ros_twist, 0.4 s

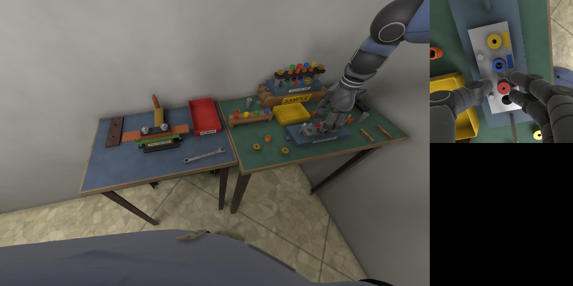R 683 -278 67, -2 0 -100, -98 -22 2, 24, tips 0 -24 177, 15 22 178, -15 23 178. Base. Camera 127 14 555, 57 16 -80, 27 -96 -1

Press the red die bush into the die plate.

twist: {linear: {x: -0.027, y: -0.004, z: 0.049}, angular: {x: -0.01, y: -0.02, z: 0.00}}
gripper: {position: 0.024}
thumb: {thumb_x: 0.000, thumb_y: 0.000, thumb_z: 0.000}
index: {index_x: 0.000, index_y: 0.000, index_z: 0.000}
middle: {middle_x: 0.000, middle_y: 0.000, middle_z: 0.000}
cmd_vel: {linear: {x: 0.000, y: 0.000}, angular: {z: 0.000}}
